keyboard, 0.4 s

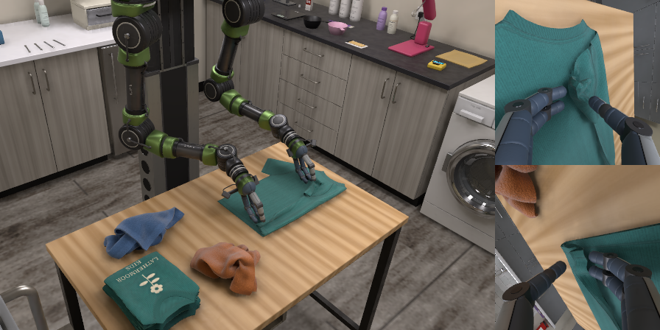R 89 993 1176, 44 74 -50, -24 64 73, 31, tips 0 -25 146, 12 24 146, -12 23 147. L 284 994 1416, 44 74 -51, 24 -64 -73, 32, tips 0 24 146, 12 -24 147, -12 -26 147. Base. Camera 1851, 3 56 83, 100 -5 0

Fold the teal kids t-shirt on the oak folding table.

R> a17 r9 w19 x1 L> a16 r9 w18 x1 middle 0 1 0
